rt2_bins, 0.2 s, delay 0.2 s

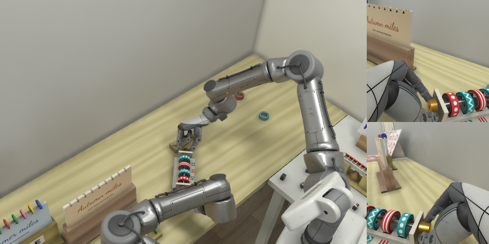R 597 -251 55, -21 54 -81, 86 49 10, 8, tips 16 33 134, 17 66 136, 7 49 68, -11 46 60. L 501 -96 53, 40 -55 -73, -83 -55 -4, 10, tips 15 -31 134, 17 -67 136, 7 -48 68, -11 -46 60. Base. Camera 68 688 1321, 35 -60 -72, -82 -56 7

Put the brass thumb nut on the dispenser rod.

0 128 128 128 128 128 128 255 128 128 128 128 128 128 128 128 128 128 128 128 128 128 128 129 127 127 255 128 128 128 128 128 128 128 128 128 128 128 128 128 128 128
